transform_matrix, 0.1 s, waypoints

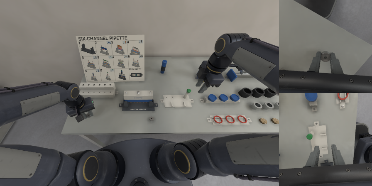R 340 -331 977, 0 0 -100, -100 9 0, 30. L 312 244 844, 0 0 -100, -30 95 0, 22. Base. Head -6 55. Camera 42 -7 1407, 57 -6 -82, -10 -100 0
right matrix: -0.093 -0.996 -0.004 0.340 -0.996 0.093 0.001 -0.331 -0.001 0.004 -1.000 0.977; gripper: 0.030
left matrix: -0.953 -0.302 0.001 0.312 -0.302 0.953 0.002 0.244 -0.001 0.002 -1.000 0.844; gripper: 0.022
base: 0.000 0.000 0.000
head: -0.098 0.966

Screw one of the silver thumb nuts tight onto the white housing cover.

right matrix: -0.089 -0.996 0.006 0.341 -0.996 0.089 0.003 -0.332 -0.003 -0.006 -1.000 0.977
left matrix: -0.931 -0.364 0.000 0.326 -0.364 0.931 0.002 0.204 -0.001 0.002 -1.000 0.873; gripper: 0.017
head: -0.097 0.966
